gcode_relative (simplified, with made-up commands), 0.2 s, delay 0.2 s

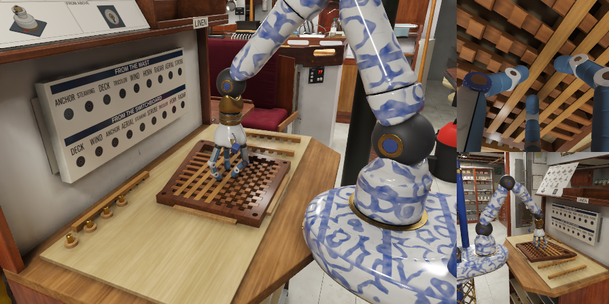R 461 -43 51, 5 1 -100, 100 3 5, 41, tips 0 -14 146, 31 17 146, -31 17 146. Base. Camera 143 676 487, 37 -83 -43, -92 -39 -2

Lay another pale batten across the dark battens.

G91 G1 X1.1 Y-38.3 Z7.5 A-0.2 B0.2 C14.3 S41.8
M100 (thumb) 0.0 -0.2 1.0
M100 (middle) 0.3 0.5 1.1
